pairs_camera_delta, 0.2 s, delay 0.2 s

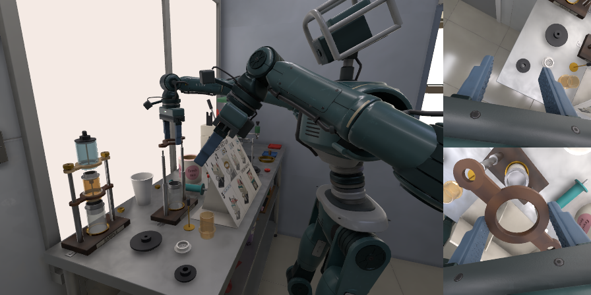R -185 -30 921, -1 97 26, -64 -20 74, 74. L -36 14 505, -58 77 26, 9 -25 96, 58. Base. Camera 508, 0 -97 -26

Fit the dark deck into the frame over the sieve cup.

R: position x=+0 y=+14 z=+3 rotation rx=+0.1 ry=+0.2 rz=-0.1 grip=-10 | L: position x=+0 y=+0 z=+0 | base forward=+0 left=+0 turn_left=+0.0
